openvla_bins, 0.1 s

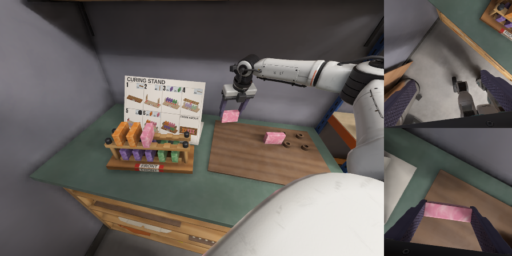R 189 -73 722, -3 56 83, 99 -9 10, 83. L -415 22 176, 0 77 64, 81 -38 45, 128. Base. Head -36 40. Camera 534, 0 -77 -64

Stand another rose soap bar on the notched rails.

115 128 118 128 117 119 146 128 128 128 128 128 128 255 128 128 128 128 128
